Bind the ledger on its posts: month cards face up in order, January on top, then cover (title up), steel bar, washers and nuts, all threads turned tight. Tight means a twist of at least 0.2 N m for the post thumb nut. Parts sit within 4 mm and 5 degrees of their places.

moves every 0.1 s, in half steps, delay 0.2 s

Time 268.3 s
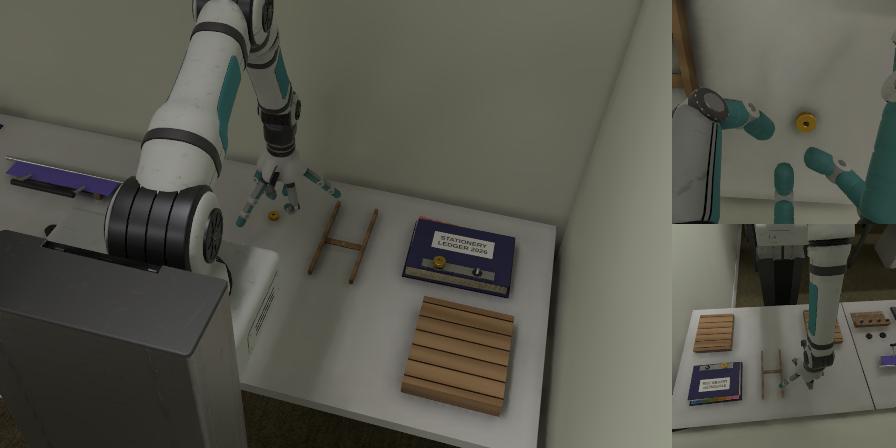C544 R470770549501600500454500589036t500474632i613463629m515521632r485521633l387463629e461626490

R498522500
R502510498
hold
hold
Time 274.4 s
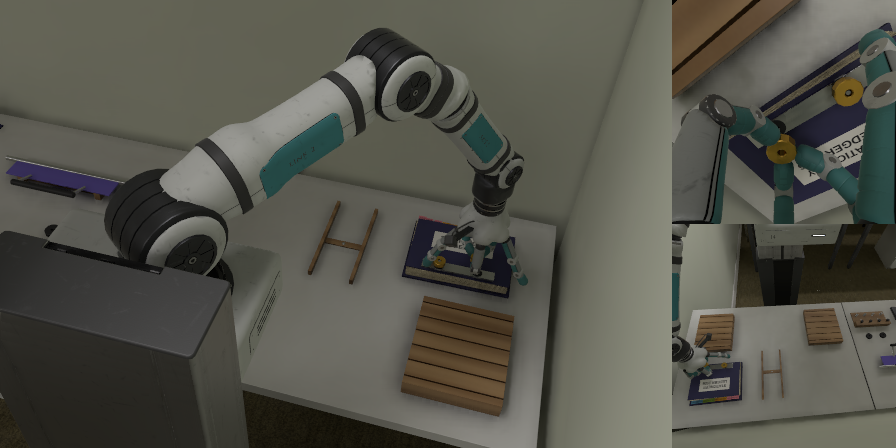C544 R576767501499600500525500597022t500481633i593470643m510514632r488516633l403468642e519632457

hold
hold
hold
hold
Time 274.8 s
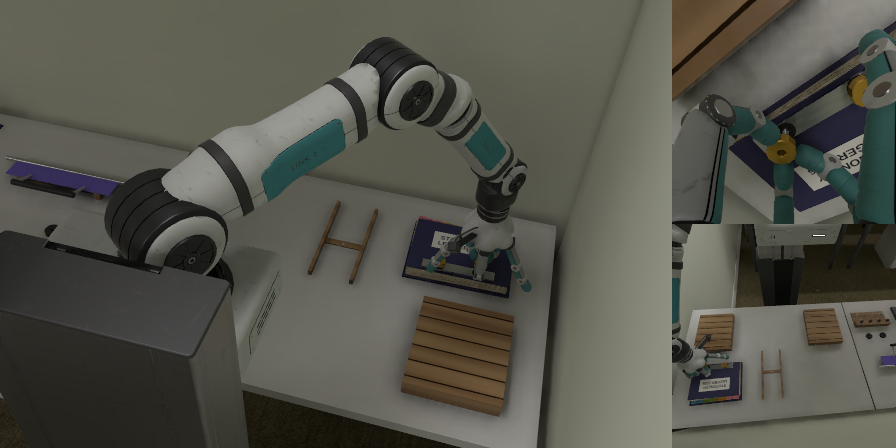C544 R576769500500600500525500597022t500481633i593470643m510514632r488516633l403468642e519633457

hold
R496498501
R494498501
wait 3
R500504500
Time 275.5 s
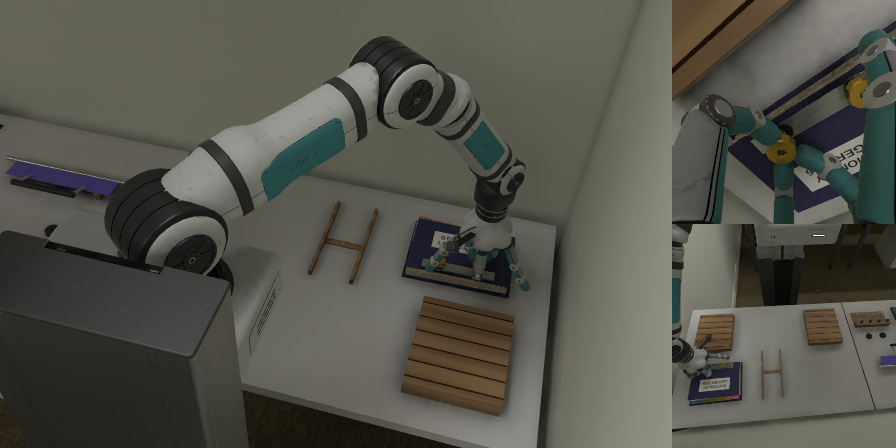C544 R576769501500600500525500597022t500481633i593470643m510514632r488516633l403468642e519633458

R500512502
R498514500
R498508500
R500502498
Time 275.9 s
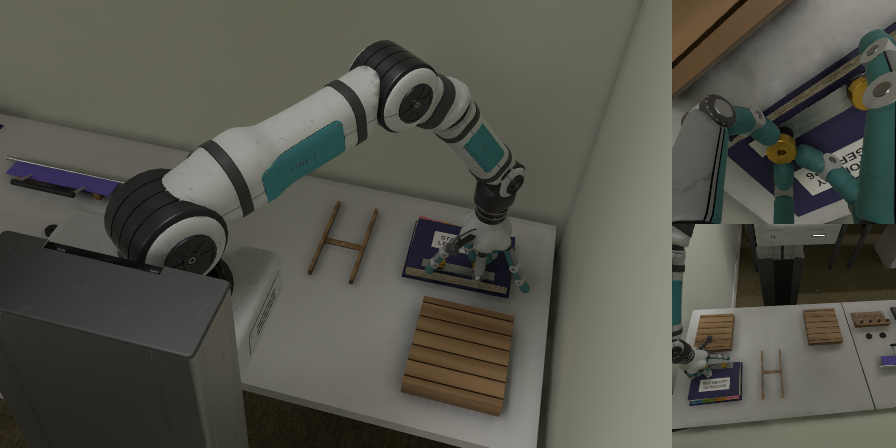C544 R576771501500600500525500597022t500481633i593470643m510514632r488516633l403468642e519635458

hold
R498498498
hold
hold
